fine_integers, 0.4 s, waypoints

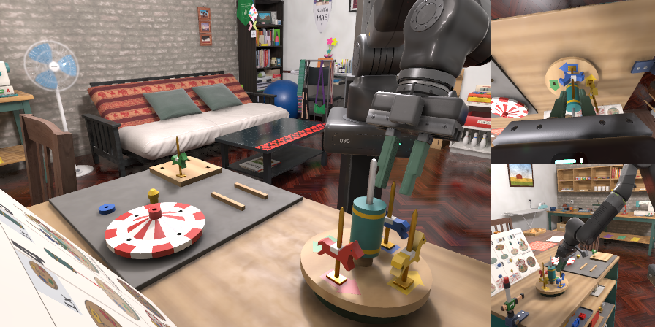R 643 -1 141, 34 -20 -92, 50 87 0, 24. Base. Camera 1096 -72 325, -89 -29 -34, -30 95 -3
64292,-65,14072,7107,26508,-1434,2379,0,0,0

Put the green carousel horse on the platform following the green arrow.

63808,-1114,19077,6887,26559,-1380,2679,6,14,1
